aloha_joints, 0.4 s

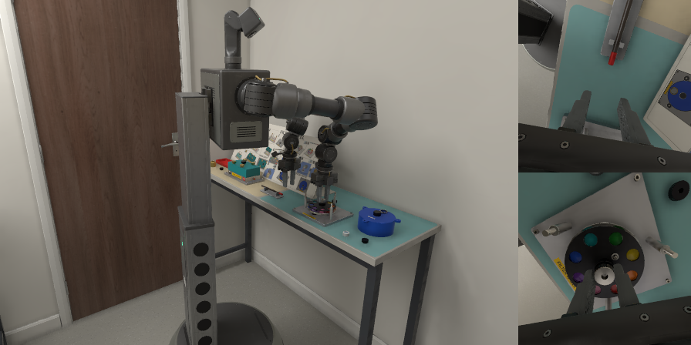R joints 84 7 -119 100 -62 -11 -93, 432 -78 74, 0 -1 -100, 100 9 -1, 27. L joints 82 11 -118 120 -67 -21 129, 351 107 92, 0 0 -100, 93 38 0, 39. Torso joints 907. Base. Camera -313 -1297 639, 33 89 -30, 94 -34 1
[1.436, 0.189, -2.062, 2.088, -1.171, -0.364, 2.243, 0.35, 1.458, 0.119, -2.085, 1.739, -1.074, -0.191, -1.626, 0.24, 0.907, 0.000, 0.000, 0.000]

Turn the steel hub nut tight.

[1.435, 0.189, -2.062, 2.089, -1.171, -0.365, 2.244, 0.35, 1.374, 0.157, -1.947, 1.722, -1.205, -0.251, -0.716, 0.14, 0.907, 0.000, 0.000, 0.000]
